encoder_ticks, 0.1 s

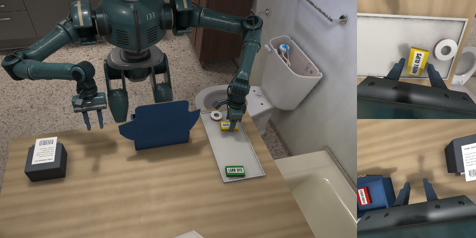R joints 78 52 -70 114 -110 92 60, 485 -218 143, 35 0 -94, -2 -100 0, 34. L joints 100 54 -115 88 -84 74 -71, 499 333 40, -1 1 -100, -98 22 1, 60. Torso joints 354. Base. Camera 1167 -98 924, -63 19 -75, 24 97 4
2936,2643,1253,3351,793,3098,2727,34,3181,2659,738,3051,1097,2884,1245,60,354,0,0,2048

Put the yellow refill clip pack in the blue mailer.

2935,2643,1252,3351,792,3098,2728,34,3168,2653,728,3044,1094,2863,1243,55,354,0,0,2048
